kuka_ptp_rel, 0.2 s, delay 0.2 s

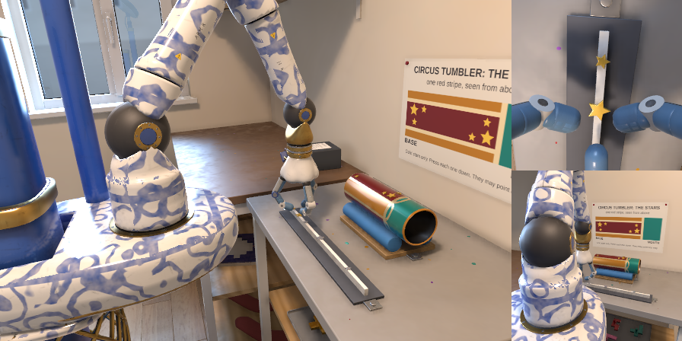R joints -20 31 -5 127 16 22 26, 406 109 37, 0 6 -100, 90 -44 -3, 28, tips 0 -22 132, 19 11 132, -19 11 132. Torso joints 502. Base. Camera 104 -671 429, 23 92 -32, 96 -26 -6

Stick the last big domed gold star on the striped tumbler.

PTP_REL {A1 0.03, A2 0.04, A3 0.03, A4 0.03, A5 0.01, A6 -0.06, A7 -0.03}
